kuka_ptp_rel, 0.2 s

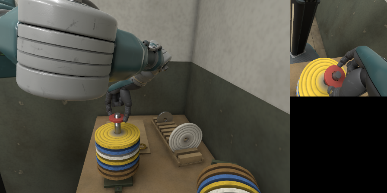R joints 82 75 -93 117 121 -78 -78, 336 -215 255, -10 -5 -99, -43 90 0, 31, tips 15 16 124, 15 79 125, 7 45 64, -10 42 57, -22 41 52. Torso joints 776. Base. Camera 135 -718 527, 48 80 -36, 86 -50 4

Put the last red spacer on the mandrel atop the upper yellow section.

PTP_REL {A1 -1.75, A2 -4.33, A3 -1.49, A4 -4.28, A5 -0.04, A6 -2.33, A7 2.01}
GRIP(16.4)
